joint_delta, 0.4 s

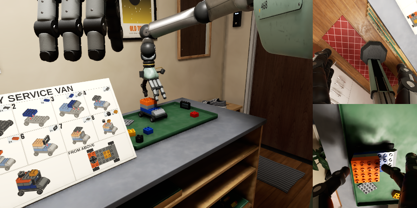R joints 79 72 -94 72 -75 2 -44, 491 -593 115, -1 3 -100, -71 70 3, 64, tips 0 -40 144, 23 86 142, 0 41 146, -23 79 145. L joints 142 45 -122 126 -75 32 -104, 438 207 395, 0 0 -100, 0 -100 0, 126, tips 0 76 145, 23 -74 147, 0 -74 147, -23 -74 147. Torso joints 880. Base. Camera 339 474 397, 11 -95 -29, -99 -10 -4

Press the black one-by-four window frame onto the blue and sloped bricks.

R485584502549510506457526t500486500i500514489m500512500r500520487 L499499500500500500501500 B500500500
